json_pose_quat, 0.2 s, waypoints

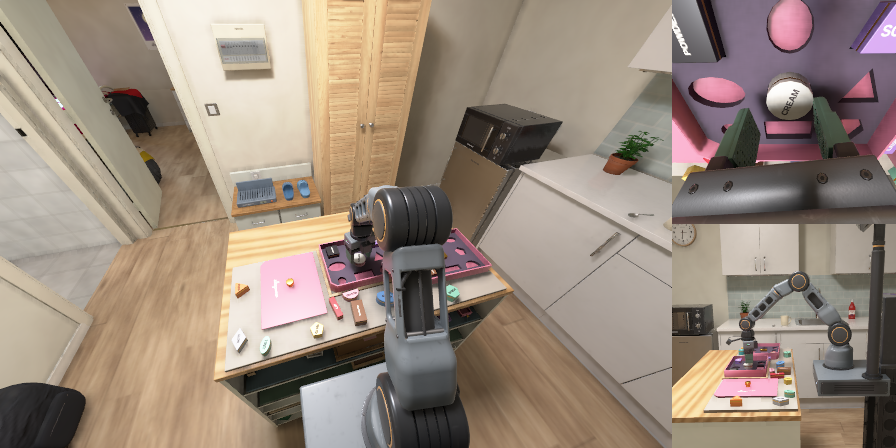R 517 -59 964, -1 0 -100, 20 -98 0, 57. Base. Camera 22 146 1581, 73 -18 -66, -24 -97 0
{"arm": {"position": [0.517, -0.059, 0.964], "rotation": [0.002, -0.995, -0.101, 0.003], "gripper": 0.057}, "base": [0.000, 0.000, 0.000]}

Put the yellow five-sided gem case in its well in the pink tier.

{"arm": {"position": [0.488, -0.033, 0.975], "rotation": [-0.002, -0.997, -0.071, 0.005], "gripper": 0.052}}
